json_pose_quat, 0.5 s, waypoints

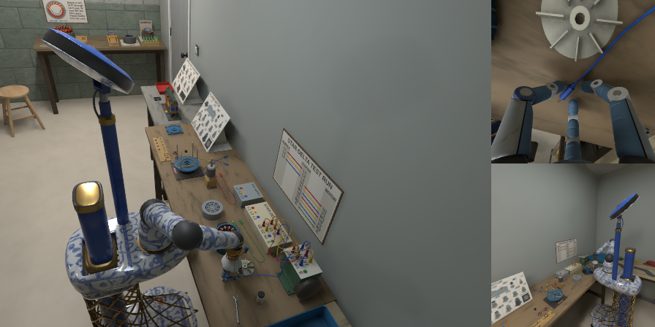R 347 -194 20, 0 0 -100, -9 -100 0, 30, tips 0 -24 146, 20 11 146, -20 11 146. Base. Camera -59 -966 1302, 37 71 -59, 92 -39 11
{"arm": {"position": [0.347, -0.194, 0.020], "rotation": [0.002, 0.999, -0.047, 0.001], "gripper": 0.030, "thumb": [0.000, -0.024, 0.146], "index": [0.020, 0.011, 0.146], "middle": [-0.020, 0.011, 0.146]}, "base": [0.000, 0.000, 0.000]}

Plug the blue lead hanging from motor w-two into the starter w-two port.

{"arm": {"position": [0.347, -0.194, 0.004], "thumb": [0.000, -0.022, 0.146], "index": [0.018, 0.011, 0.146], "middle": [-0.018, 0.011, 0.146]}}
